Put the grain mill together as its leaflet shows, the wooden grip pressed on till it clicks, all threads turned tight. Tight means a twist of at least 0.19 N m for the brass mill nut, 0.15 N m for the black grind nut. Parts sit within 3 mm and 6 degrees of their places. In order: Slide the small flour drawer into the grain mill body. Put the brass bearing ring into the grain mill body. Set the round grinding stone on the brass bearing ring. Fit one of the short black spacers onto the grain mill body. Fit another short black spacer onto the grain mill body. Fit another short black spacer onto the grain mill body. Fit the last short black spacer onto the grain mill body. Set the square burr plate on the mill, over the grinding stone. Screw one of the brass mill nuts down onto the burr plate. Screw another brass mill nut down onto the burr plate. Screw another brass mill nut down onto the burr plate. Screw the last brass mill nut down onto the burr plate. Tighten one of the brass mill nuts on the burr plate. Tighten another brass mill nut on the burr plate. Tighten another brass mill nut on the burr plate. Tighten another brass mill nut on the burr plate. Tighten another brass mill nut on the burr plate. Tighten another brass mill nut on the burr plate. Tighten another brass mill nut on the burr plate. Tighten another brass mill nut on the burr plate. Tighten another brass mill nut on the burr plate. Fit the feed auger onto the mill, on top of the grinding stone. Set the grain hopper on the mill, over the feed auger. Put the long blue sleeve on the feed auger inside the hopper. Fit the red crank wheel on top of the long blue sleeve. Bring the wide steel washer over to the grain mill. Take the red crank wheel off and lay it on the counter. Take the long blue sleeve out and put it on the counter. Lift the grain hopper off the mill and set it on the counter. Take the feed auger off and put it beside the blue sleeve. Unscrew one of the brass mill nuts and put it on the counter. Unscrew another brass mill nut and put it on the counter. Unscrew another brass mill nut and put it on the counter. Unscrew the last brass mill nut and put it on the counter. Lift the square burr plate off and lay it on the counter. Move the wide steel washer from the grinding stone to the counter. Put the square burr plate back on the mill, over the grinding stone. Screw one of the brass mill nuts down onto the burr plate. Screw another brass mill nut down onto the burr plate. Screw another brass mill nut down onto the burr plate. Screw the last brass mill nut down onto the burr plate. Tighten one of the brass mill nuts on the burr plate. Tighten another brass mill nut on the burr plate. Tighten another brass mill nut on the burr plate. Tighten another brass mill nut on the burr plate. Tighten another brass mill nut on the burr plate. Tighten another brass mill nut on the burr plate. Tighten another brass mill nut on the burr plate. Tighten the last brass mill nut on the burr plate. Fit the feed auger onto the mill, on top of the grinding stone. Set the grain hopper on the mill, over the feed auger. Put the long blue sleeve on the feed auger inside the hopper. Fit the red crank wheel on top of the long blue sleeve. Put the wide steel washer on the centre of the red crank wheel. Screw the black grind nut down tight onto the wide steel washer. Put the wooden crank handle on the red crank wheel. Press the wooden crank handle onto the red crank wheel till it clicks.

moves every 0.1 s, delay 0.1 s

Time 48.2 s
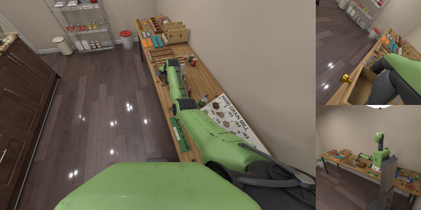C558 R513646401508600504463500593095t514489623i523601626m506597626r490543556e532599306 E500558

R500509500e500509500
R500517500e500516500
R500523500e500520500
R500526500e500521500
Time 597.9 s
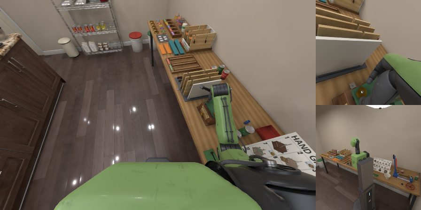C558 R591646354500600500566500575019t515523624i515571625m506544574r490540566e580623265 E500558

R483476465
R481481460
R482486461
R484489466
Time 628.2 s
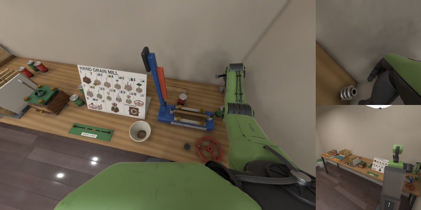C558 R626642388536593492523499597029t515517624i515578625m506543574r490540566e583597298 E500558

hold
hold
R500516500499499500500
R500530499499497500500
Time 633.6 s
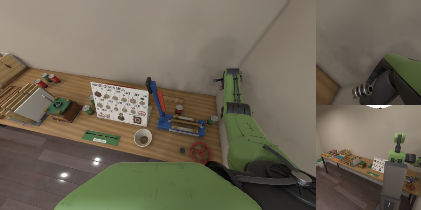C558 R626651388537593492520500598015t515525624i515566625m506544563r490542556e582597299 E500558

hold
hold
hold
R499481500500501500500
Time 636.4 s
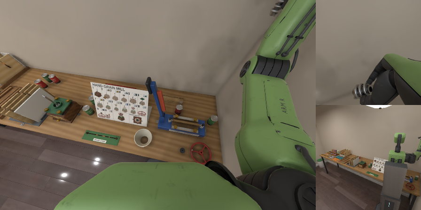C558 R608527372543589517507478597015t514526624i515566625m506545562r490543556e583556314 E500558

R498493495
R501500500500500500500
hold
R500500500
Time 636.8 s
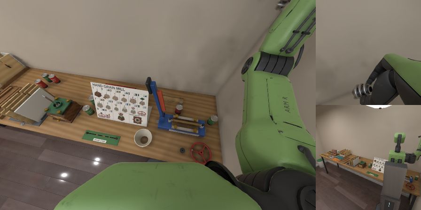C558 R607524370543588518506477597015t514526624i515566625m506545562r490543556e582553314 E500558

B500500504
B500500511
B500500519
B500500527
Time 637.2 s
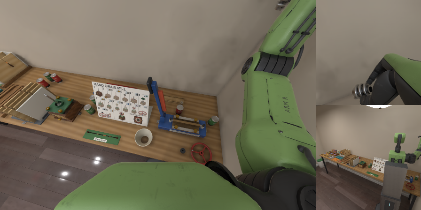C558 R607524370543588518506477597015t514526624i515566625m506545562r490543556e583554314 E500558

R498500502 B500500535
B500500543
B500500550
R498499500 B500500556
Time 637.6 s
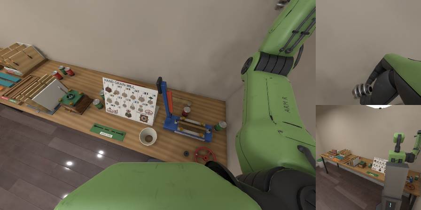C558 R606524370543588518506477597015t514526624i515566625m506545562r490543556e582554315 E500558

B500500562
B500500567
Rt502511497 B500500572
B500500576
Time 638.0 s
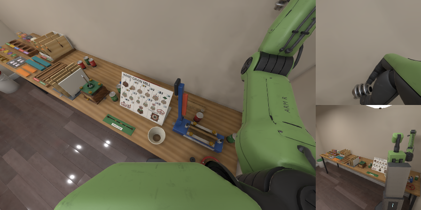C558 R606524370543588518506477597015t514526624i515566625m506545562r490543556e584554313 E500558

B500500579
R498499500 B500500582
B500500584
B500500586
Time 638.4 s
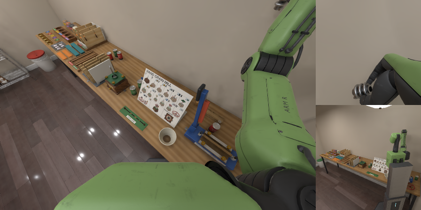C558 R606524370543588518506477597015t515526624i515566625m506545562r490543556e585554312 E500558

B500500587
B500500587
B500500585
B500500583
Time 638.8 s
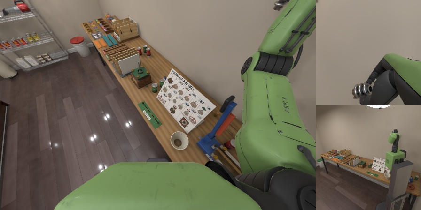C558 R606524370543588518506477597015t515526624i515566625m506545562r490543556e582554314 E500558

B500500581
B500500578
R499499499 B500500574
B500500569
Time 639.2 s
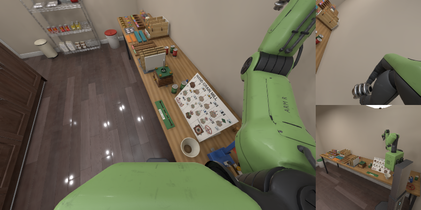C558 R606524370543588518506477597015t515526624i515566625m506545562r490543556e584554312 E500558

B500500563
R500499499 B500500557
B500500551
B500500545
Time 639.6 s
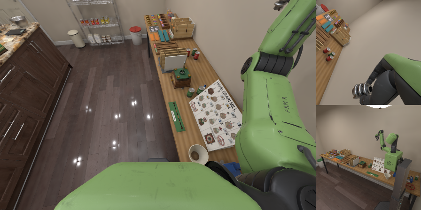C558 R606524370543588518506477597015t515526624i515566625m506545562r490543556e582554314 E500558

R500499499 B500500538
R500499499 B500500530
B500500522
R501499498 B500500514
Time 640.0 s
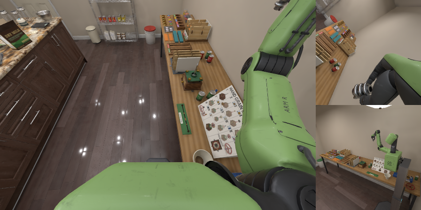C558 R606524370543588518506477597015t515526624i515566625m506545562r490543556e582554314 E500558

R502499498
B505500500
B515500498
B528500496
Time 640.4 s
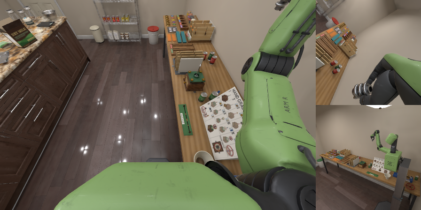C558 R607524370543588518506477597015t515526624i515566625m506545562r490543556e582554315 E500558

B539500495
B549500493
B557500493
B563499491
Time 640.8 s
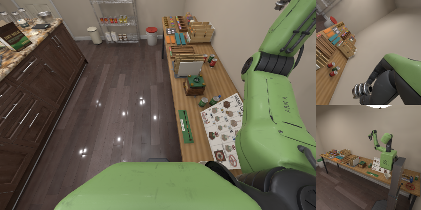C558 R607524370543588518506477597015t515526624i515566625m506545562r490543556e582553312 E500558

B566499491
B568499492
B567500494
B564500493
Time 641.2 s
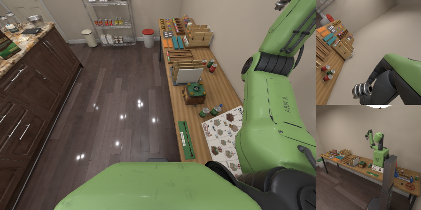C558 R607524370543588518506477597015t515526624i515566625m506545562r490543556e582553314 E500558

B559499492
B552499492
B542500495
B532500498
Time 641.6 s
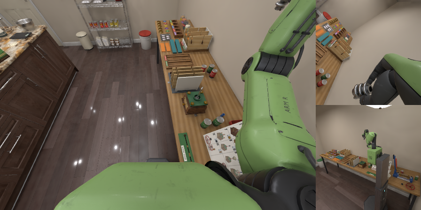C558 R607525370543588518506477597015t515526624i515566625m506545562r490543556e582553313 E500558

B520500498
B509500498
hold
hold
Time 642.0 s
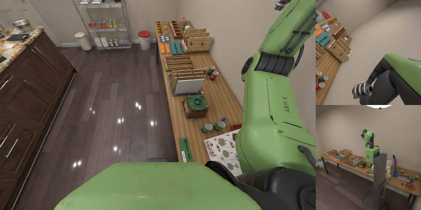C558 R607524370543588518506477597015t515526624i515566625m506545562r490543556e582553314 E500558

hold
hold
hold
hold
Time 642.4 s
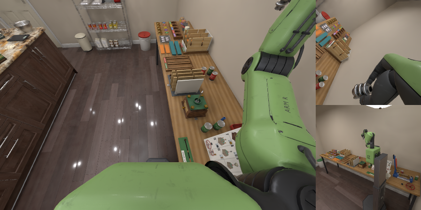C558 R607524370543588518506477597015t515526624i515566625m506545562r490543556e582553315 E500558

hold
hold
hold
hold
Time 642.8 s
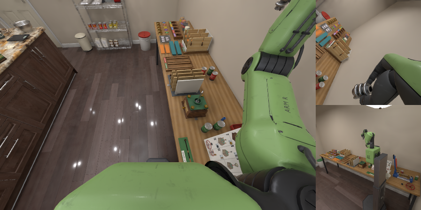C558 R607524370543588518506477597015t515526624i515566625m506545562r490543556e582554315 E500558

R493515505498499500500
R487531508497499499500
R483544510496499499500
R482548510496498500500
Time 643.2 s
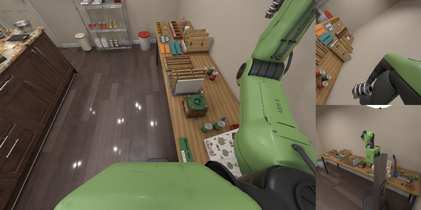C558 R604532372544588516505480598015t515526624i515566625m506545562r490543556e581558315 E500558

R481551508495498500500
R481551505495498500500
R480551502496498501500
R480550499496498501500t500511498
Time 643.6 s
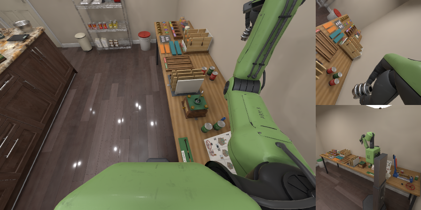C558 R596554374543589512502486599015t515526624i515566625m506545562r490543556e578575312 E500558

R481551496495498501500
R481551494495498502500
R481550492496499502500
R481549489496499502500
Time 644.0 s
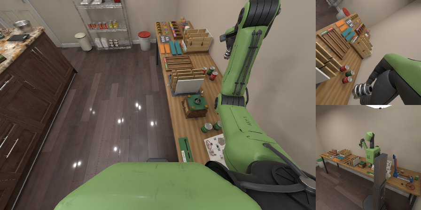C558 R588576372542591507500493600015t514526624i515566625m506545562r490543556e574591307 E500558

R481549487495498502500
R482549486496498503500
R486551488497499502500
R491552491497499502500
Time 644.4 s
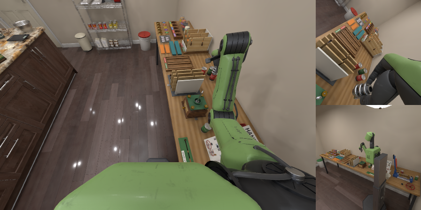C558 R581597367539592503497498600015t514526624i515566625m506545562r490543556e571606297 E500558

R495552495
R498550498500499501500
R499541499500498500500
R499531499
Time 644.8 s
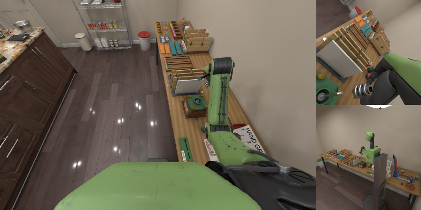C558 R579619365537593501496500600015t514526624i515566625m506545562r490543556e570617285 E500558

R499517500
R499506500
hold
hold
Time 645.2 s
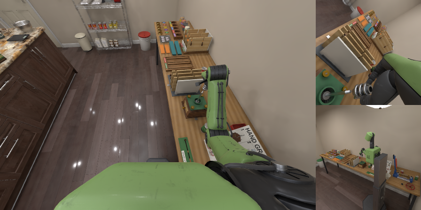C558 R579625365537593501495500600015t514526624i515566625m506545562r490543556e569620281 E500558

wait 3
R499499500
hold
hold
Rt502511497
hold
R500502500
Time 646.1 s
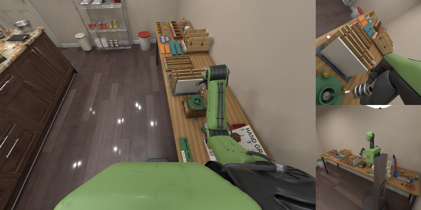C558 R579625365537593502495500600015t514526624i515566625m506545562r490543556e569620281 E500558

R500506500
R500509499
R500509499501499500500
R499509499
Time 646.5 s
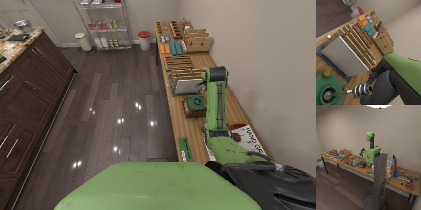C558 R579627365537593502495500600015t515526624i515566625m506545562r490543556e569621280 E500558

R499509499
R500507500
R500504500
hold
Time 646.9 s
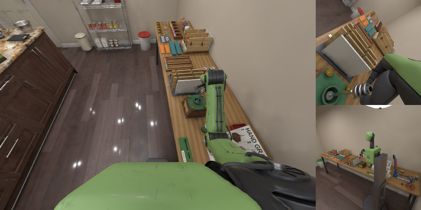C558 R579631365537593503494500600015t515526624i515566625m506545562r490543556e569622277 E500558

hold
hold
R500501500500504503500
R501503501500508506500
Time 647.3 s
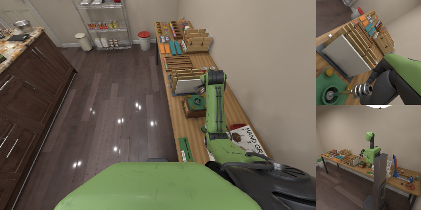C558 R579631365537593503494499600015t515526624i515566625m506545562r490543556e569622277 E500558

R501504501500510507500
R501504500500511507500
R501503500501511507500
R501503500501511507500
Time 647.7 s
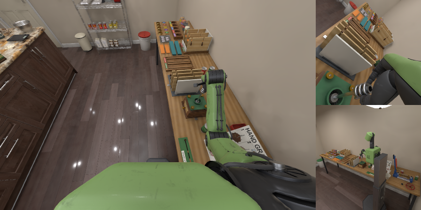C558 R579633365527596498509500600015t515526624i515567625m506545562r490543556e569622278 E500558

R501504500501511507500
R501506500501511507500
R502507500501511507500
R502507500502510506500
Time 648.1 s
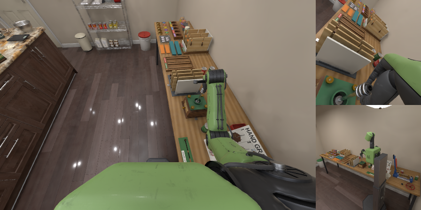C558 R579635365516599496525500597014t515526624i515567625m506545562r490543556e570621279 E500558

R502504500502510506500
R501503499502511506500
R500503499503511507500
R500504499503511506500
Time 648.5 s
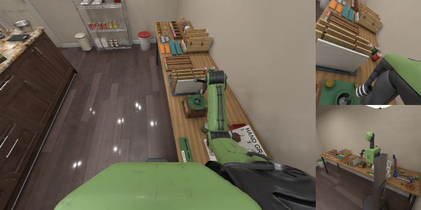C558 R579637365507600497540500592014t515526624i515567625m506545562r490543556e571621278 E500558

R501505499503510506500
R501505499504510506500
R500505499504510506500
R500504499504510506500
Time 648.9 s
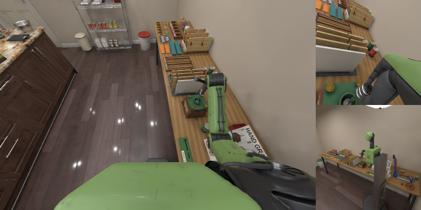C558 R579639365497600502553499585014t515526624i515567625m506545562r490543556e572622276 E500558

R500505499504510506500
R500505499505510506500
R500505499506510506500
R501505498506510506500
